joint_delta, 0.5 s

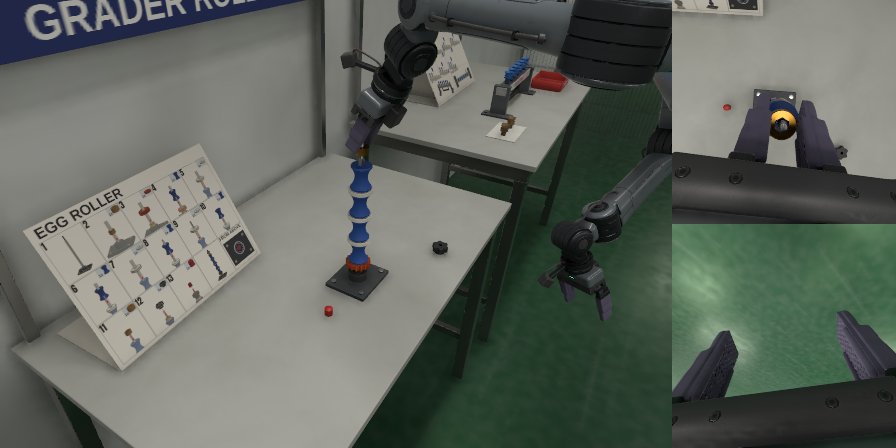R joints -15 -6 -51 76 15 -89 170, 84 62 640, -40 -8 -91, 69 -69 -24, 94. L joints 100 55 -99 96 -64 -6 -65, 614 298 1082, 44 -13 -89, -28 -96 0, 26. Torso joints 463. Base. Camera 337 1112 1450, 31 -78 -55, -93 -37 0

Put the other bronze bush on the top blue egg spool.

L473501494499529483492474
